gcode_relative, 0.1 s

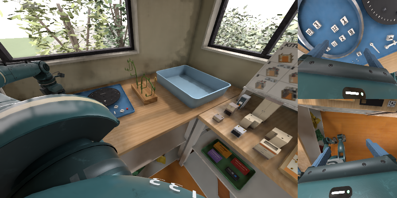R 349 -312 404, 0 0 -100, 0 -100 0, 110. L 55 765 98, 0 0 -100, 40 -92 0, 110. Base. Head 45 38. Camera 90 61 488, 56 56 -62, 71 -71 0

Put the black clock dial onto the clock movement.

T2 G91 G1 X22.9 Y0.8 Z0.3 A-0.1 B0.0 C-6.0 S110.0
